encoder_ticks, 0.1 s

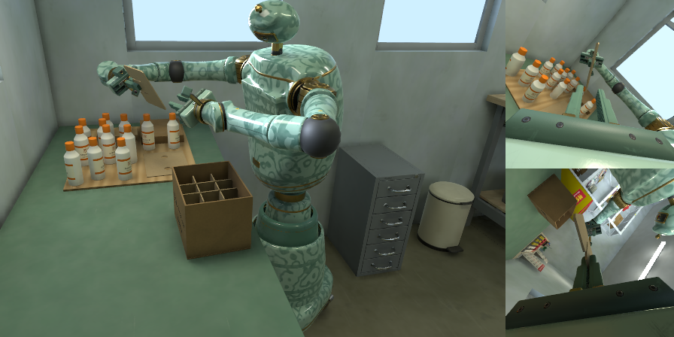R joints 91 45 -75 71 -42 103 -86, 528 -148 307, -35 94 -1, -81 -30 50, 2. L joints 106 63 -99 134 94 3 24, 451 53 300, 34 -94 -3, -80 -31 51, 25. Torso joints 261. Base. Camera 719 1154 617, -39 -82 -43, -91 41 4
3086,2556,1198,2861,1567,3215,1065,2,3256,2768,926,3568,3118,2085,2319,25,261,0,0,2048

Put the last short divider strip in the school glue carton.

3077,2554,1203,2892,1582,3168,1090,0,3353,2712,808,3553,3244,2179,2165,25,262,0,0,2048
